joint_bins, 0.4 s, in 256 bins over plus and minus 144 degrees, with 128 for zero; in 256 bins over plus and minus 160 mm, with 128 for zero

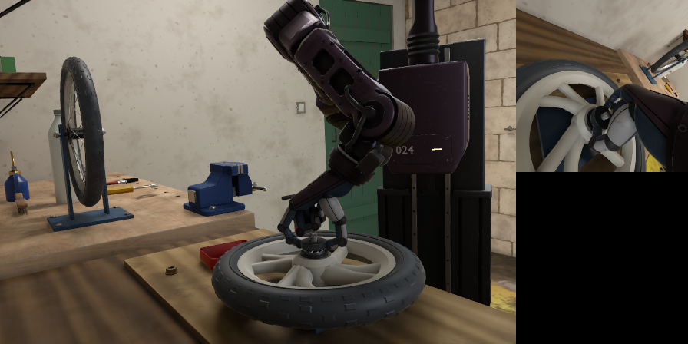R joints 119 4 -139 92 106 -81 153, 501 -94 90, 0 0 -100, 11 -99 0, 20, tips 13 17 91, 14 61 92, 5 38 52, -9 36 47, -18 35 43. Torso joints 637. Base. Camera 1036 119 278, -87 -48 -12, -48 88 -6

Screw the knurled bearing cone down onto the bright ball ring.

131 133 128 141 110 138 117 81 128 124 128 127 133 128 128 128 129 128 128 128 128 128 128 128 128 128 128
